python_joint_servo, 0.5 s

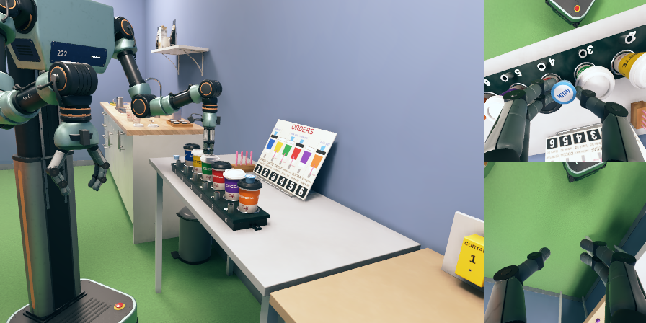R joints 23 20 89 20 -111 -73, 516 -368 203, 0 1 -100, 30 95 1, 45, tips 0 -32 146, 12 31 147, -12 31 147. L joints 20 0 92 0 -112 -59, 511 235 185, 0 1 -100, -51 86 0, 23, tips 0 20 145, 12 -20 147, -12 -20 147. Torso joints 915. Base. Camera 1113 -868 459, -37 90 -24, 92 40 7
right.servo_j([0.393, 0.357, 1.552, 0.354, -1.944, -1.277])
right.gripper.move(0.045)
right.move_thumb(0.000, -0.032, 0.146)
right.move_index(0.012, 0.031, 0.147)
right.move_middle(-0.012, 0.031, 0.147)
left.servo_j([0.353, 0.009, 1.612, 0.007, -1.963, -1.031])
left.gripper.move(0.023)
left.move_thumb(0.000, 0.020, 0.145)
left.move_index(0.012, -0.020, 0.147)
left.move_middle(-0.012, -0.020, 0.147)
torso.move(0.915)
base.move(0.000, 0.000, 0.000)

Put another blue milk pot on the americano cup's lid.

right.servo_j([0.388, 0.366, 1.557, 0.364, -1.943, -1.275])
right.gripper.move(0.046)
left.servo_j([0.348, 0.002, 1.624, -0.001, -1.968, -1.031])
left.gripper.move(0.008)
left.move_thumb(0.000, 0.016, 0.144)
left.move_index(0.012, -0.016, 0.146)
left.move_middle(-0.012, -0.016, 0.146)
base.move(-0.006, -0.006, -0.010)
